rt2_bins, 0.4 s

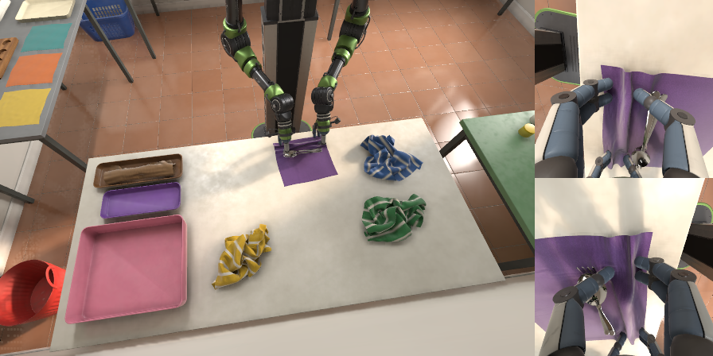R 371 -89 16, -1 0 -100, -100 -8 1, 27, tips 0 -22 144, 12 23 146, -12 22 146. L 354 87 16, -2 0 -100, 100 9 -2, 28, tips 0 22 144, 12 -23 146, -12 -23 146. Base. Camera 1041 -245 1057, -44 5 -90, 13 99 -1

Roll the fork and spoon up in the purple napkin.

0 129 128 129 127 129 128 187 128 130 128 128 127 128 128 126 127 130 128 129 128 128 128 186 128 125 128 128 130 128 128 130 128 128 128 128
